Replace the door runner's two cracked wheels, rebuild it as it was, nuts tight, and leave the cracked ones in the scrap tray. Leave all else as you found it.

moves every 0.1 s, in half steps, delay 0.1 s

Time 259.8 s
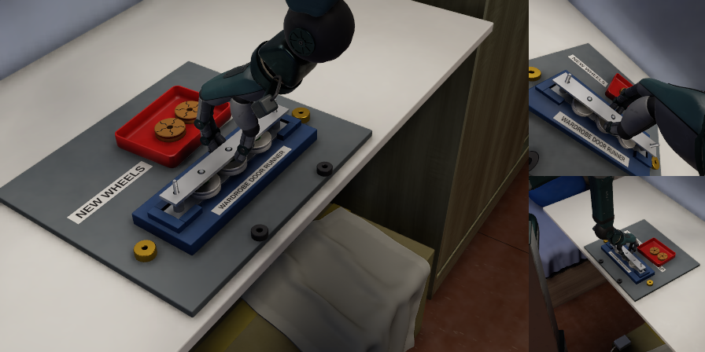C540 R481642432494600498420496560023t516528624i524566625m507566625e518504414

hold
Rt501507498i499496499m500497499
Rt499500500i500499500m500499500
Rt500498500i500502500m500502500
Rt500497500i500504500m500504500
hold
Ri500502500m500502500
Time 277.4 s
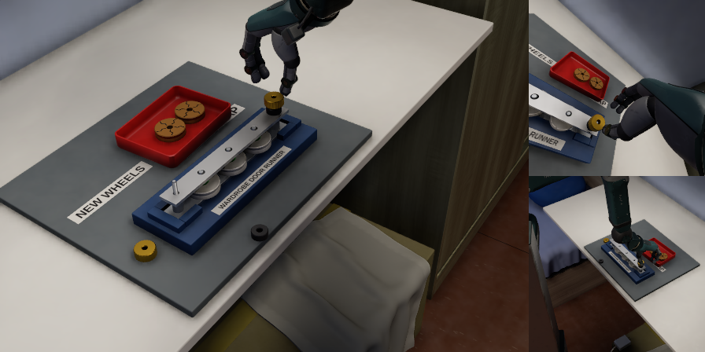C540 R496635458498600502430497572033t513523624i524571625m506572626e531496428

R488504468500494500500
R482502467500492500500t504499500
R493494449500492500500t506500500
R509488435500492502500t506501500
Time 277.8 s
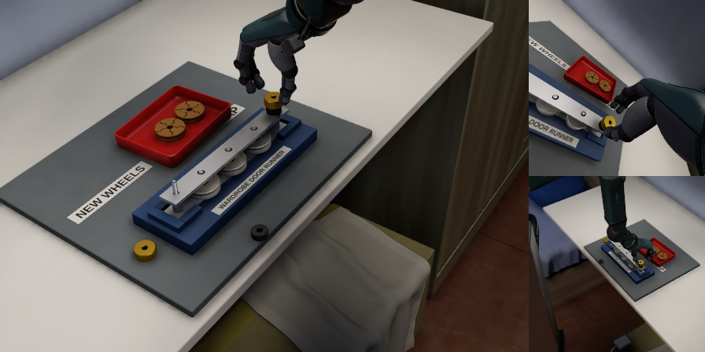C540 R494634452498600502427497568035t512521624i524571625m506572626e529496425

R516498458t502501500
R511512495500500500500t499501500
R511514526500506500500
R519512535498510500500m500501501
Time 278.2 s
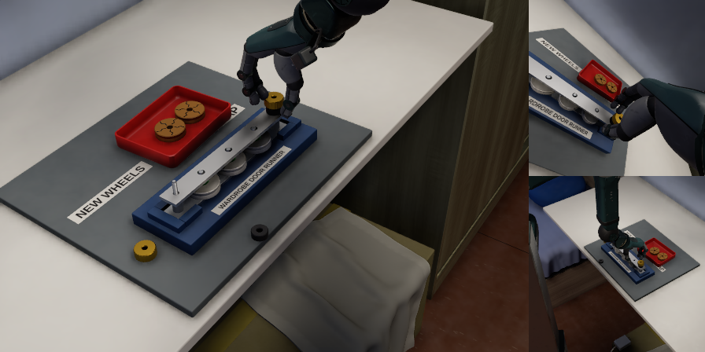C540 R496634446497600503426496567034t516522624i524571625m507570624e527495423

R529510536498512500500
R529506536498510498500
R499496550498508498500m500506503
R469488562
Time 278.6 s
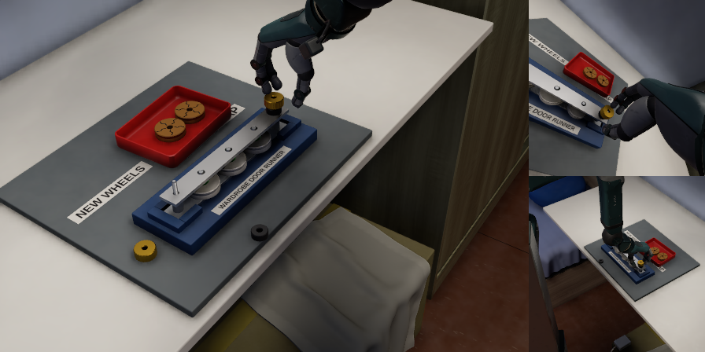C540 R501634453497600503430496572034t515522624i524571625m507570625e531495427

R470494540m500501500
R492510501500498500500m500499499
R501514476500496500500
R496508469500494500500m500499500
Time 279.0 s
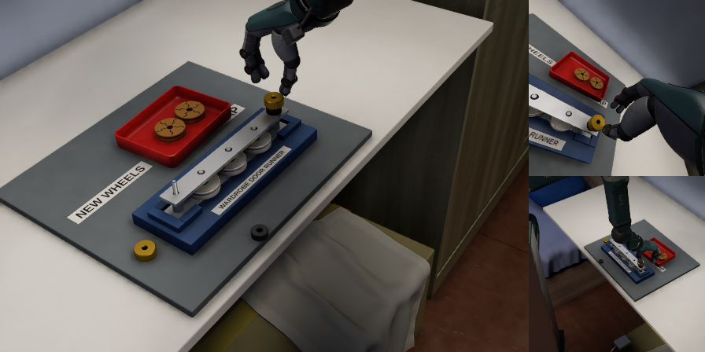C540 R496635458498600502431497572033t514524624i524571625m507572625e531496428

R486504468500492500500
R481502465500492500500t504498501
R493494449500492500500t506499501
R511488435500492502500t507501501
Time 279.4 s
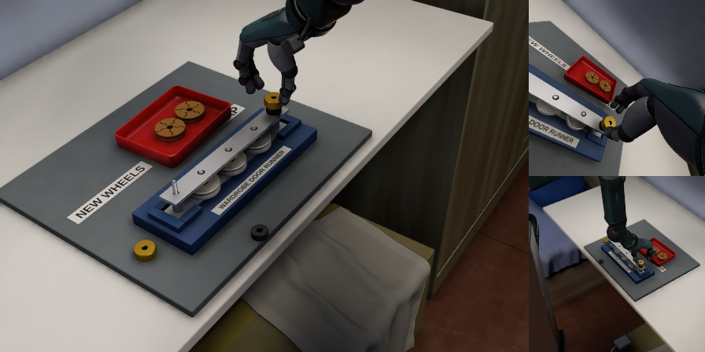C540 R494634451498600502427497568035t514521625i524571625m507571625e528495424

R516498458t502501500
R509512495500500500500
R511516526500506500500t499501500
R519510535498510500500t499500500
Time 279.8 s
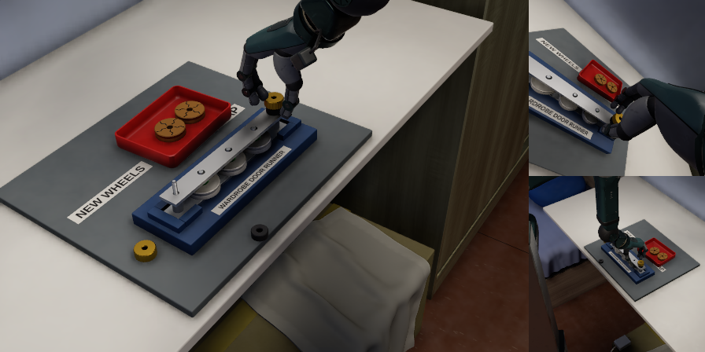C540 R496634446497600503426496567033t516522625i524571625m507569624e527495423

R529510536498512498500m499503502
R529506536498510498500
R499496550498508498500m499506503
R469488562
